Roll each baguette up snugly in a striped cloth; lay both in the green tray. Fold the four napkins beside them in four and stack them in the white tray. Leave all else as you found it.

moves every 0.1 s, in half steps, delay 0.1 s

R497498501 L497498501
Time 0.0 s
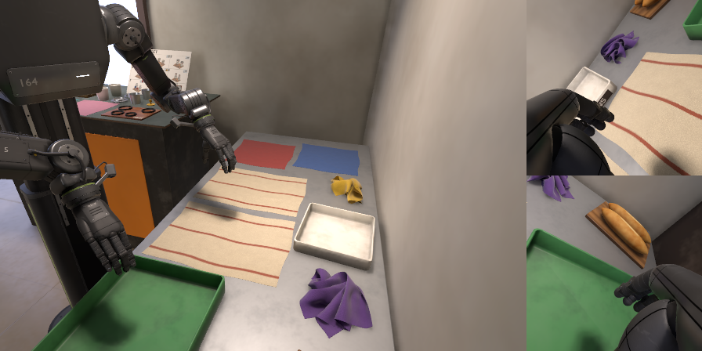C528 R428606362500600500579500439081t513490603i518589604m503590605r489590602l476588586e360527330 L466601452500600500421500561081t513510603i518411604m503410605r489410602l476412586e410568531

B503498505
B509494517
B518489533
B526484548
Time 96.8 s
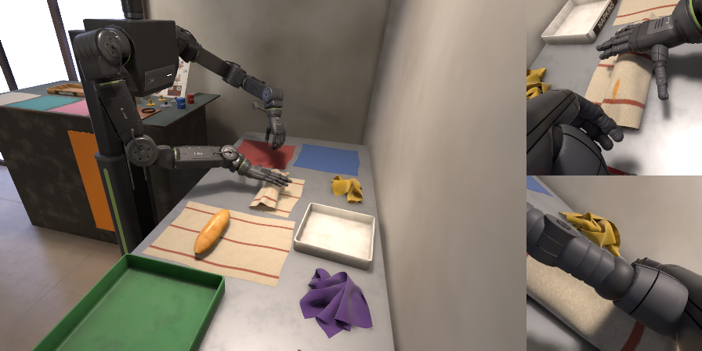C528 R509643488541591489588458477081t603501527i522619583m504632582r485620584l466603571e404597469 L510617536475597507452482586032t513483604i517439605m503438606r490437602l477436592e467562612

R412494523494500478500
R419496519495500481500
R427496517496500484500e436504499
R444498513496500486500
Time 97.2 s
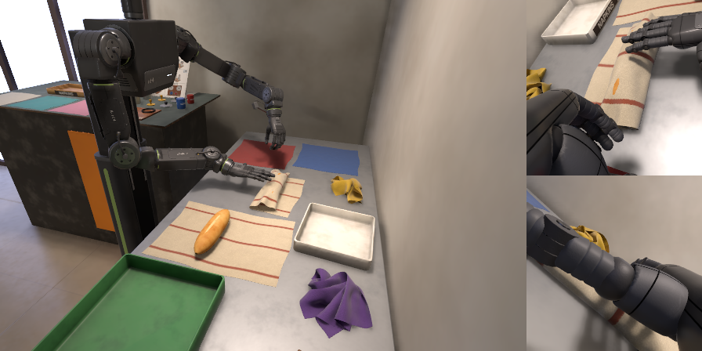C528 R495642492551585487582447478081t603501527i522619583m504632582r485620584l466603571e389600470 L510617536475597507452482586032t513483604i517439605m503438606r490437602l477436592e467562612

R460498509
R476500505499500495500
hold
hold
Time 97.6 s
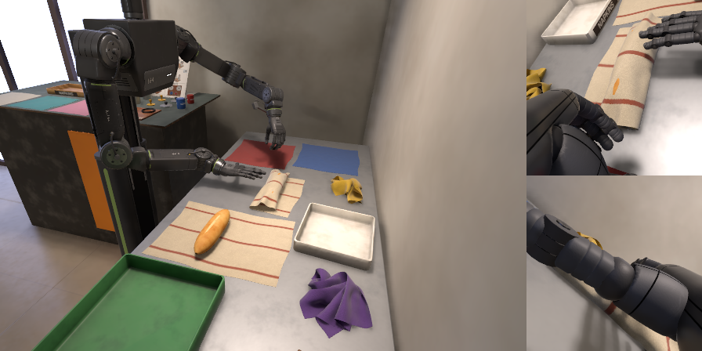C528 R489642493555582485579443479081t603501527i522619583m504632582r485620584l466603571e382600469 L510617536475597507452482586032t513483604i517439605m503438606r490437602l477436592e467562612

hold
hold
R498498499 B504500500
B515499500
B527498500
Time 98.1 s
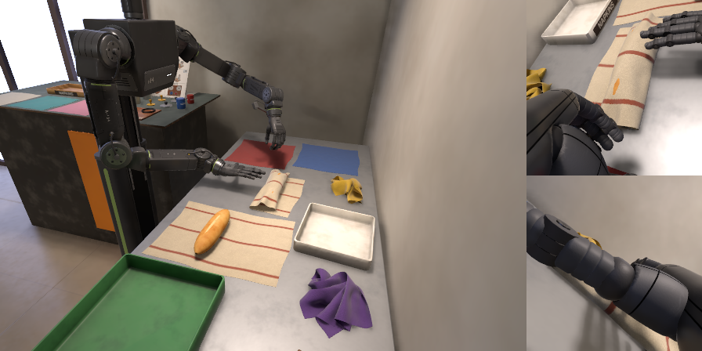C528 R489642493556582485579442479081t603501527i522619583m504632582r485620584l466603571e382600469 L510617536475597507452482586032t513483604i517439605m503438606r490437602l477436592e467562612

B533498500
B531499500
B521499501
hold
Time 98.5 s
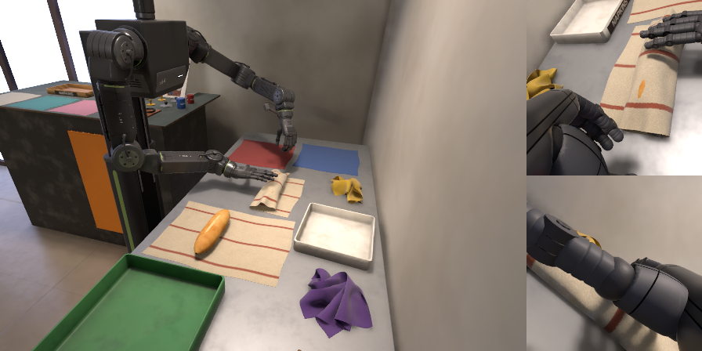C528 R502642489555582486579443479081t603501527i522619583m504632582r485620584l466603571e394600465 L523618531474596507452481586032t513483604i517439605m503438606r490437602l477436592e479562608

hold
hold
hold
hold
